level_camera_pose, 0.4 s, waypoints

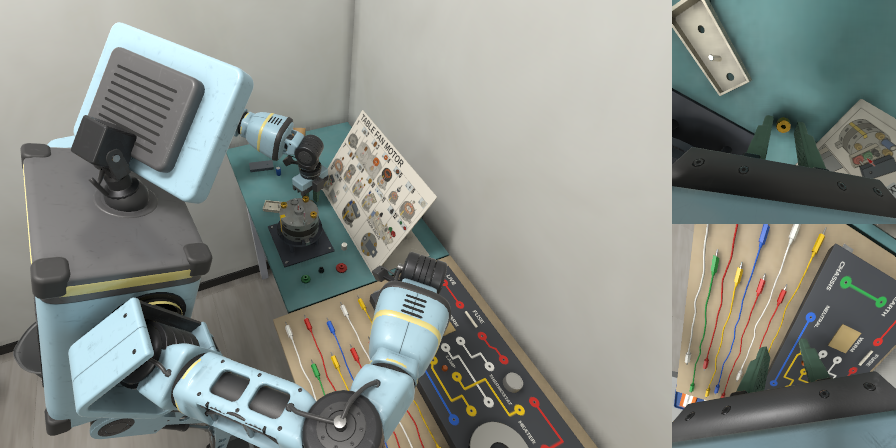R 167 782 389, 0 100 -1, 48 1 87, 42. L -58 924 920, 1 100 0, 70 0 71, 31. Base. Camera 1794, 2 75 66, 100 -3 0
R542695347500600499548501587042 L486731480501600500570500571031 B500500500

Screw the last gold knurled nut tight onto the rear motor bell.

R542696347499600499548501587042 L485732480501600499570500571000
